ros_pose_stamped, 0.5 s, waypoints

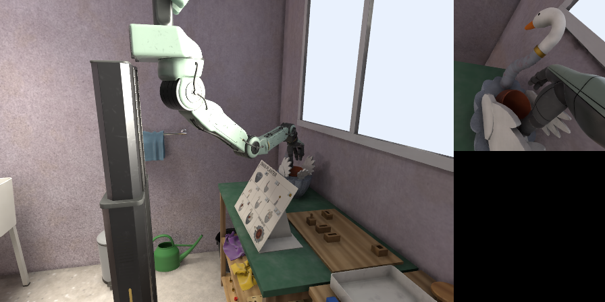R 754 476 215, 16 1 -99, 71 69 13, 108, tips 19 -7 149, 31 121 150, 8 119 150, -13 50 69. Base. Camera 35 -866 637, 21 95 -24, 98 -22 0
pose: {position: {x: 0.7540, y: 0.4759, z: 0.2148}, orientation: {x: 0.391, y: 0.917, z: 0.039, w: 0.073}}
gripper: {position: 0.1076}
thumb: {thumb_x: 0.0192, thumb_y: -0.0068, thumb_z: 0.1486}
index: {index_x: 0.0311, index_y: 0.1208, index_z: 0.1500}
middle: {middle_x: 0.0077, middle_y: 0.1191, middle_z: 0.1500}
ring: {ring_x: -0.0134, ring_y: 0.0505, ring_z: 0.0695}
base: {forward: 0.0000, left: 0.0000, turn_left: 0.000}

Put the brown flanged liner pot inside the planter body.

pose: {position: {x: 0.7645, y: 0.4464, z: 0.2865}, orientation: {x: 0.380, y: 0.896, z: 0.192, w: 0.128}}
gripper: {position: 0.1119}
thumb: {thumb_x: 0.0192, thumb_y: -0.0098, thumb_z: 0.1486}
index: {index_x: 0.0311, index_y: 0.1210, index_z: 0.1499}
middle: {middle_x: 0.0077, middle_y: 0.1213, middle_z: 0.1499}
ring: {ring_x: -0.0134, ring_y: 0.0489, ring_z: 0.0786}
base: {forward: 0.0000, left: 0.0000, turn_left: -0.001}
